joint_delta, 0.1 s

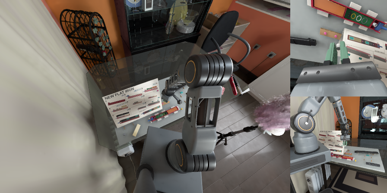R joints -15 34 120 0 26 -50, 432 97 143, -1 0 -100, -90 43 1, 12. Torso joints 565. Base. Head 12 58. Camera 8 181 828, 52 11 -85, 21 -98 0

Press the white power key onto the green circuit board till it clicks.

R500502498500501499488 B451500510
